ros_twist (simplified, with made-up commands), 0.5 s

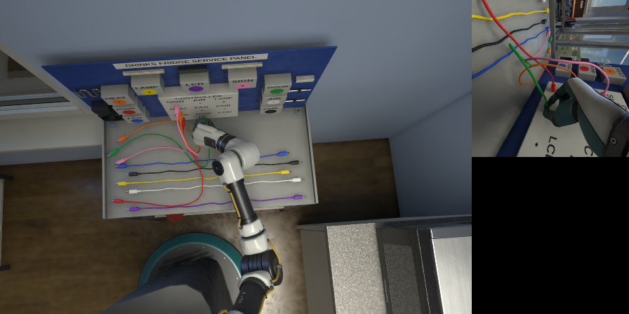R 573 -297 92, 76 -16 -63, 22 98 3, 0, tips 15 36 124, 16 57 126, 6 45 63, -10 43 56, -22 42 51. Base. Camera 236 -290 1270, 17 -6 -98, -32 -95 0

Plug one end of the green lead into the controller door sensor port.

twist: {linear: {x: 0.007, y: -0.002, z: -0.002}, angular: {x: 0.00, y: 0.00, z: 0.00}}
gripper: {position: 0.000}
thumb: {thumb_x: 0.000, thumb_y: 0.000, thumb_z: 0.000}
index: {index_x: 0.000, index_y: 0.000, index_z: 0.000}
middle: {middle_x: 0.000, middle_y: 0.000, middle_z: 0.000}
ring: {ring_x: 0.000, ring_y: 0.000, ring_z: 0.000}
little: {little_x: 0.000, little_y: 0.000, little_z: 0.000}
cmd_vel: {linear: {x: 0.001, y: 0.000}, angular: {z: 0.001}}
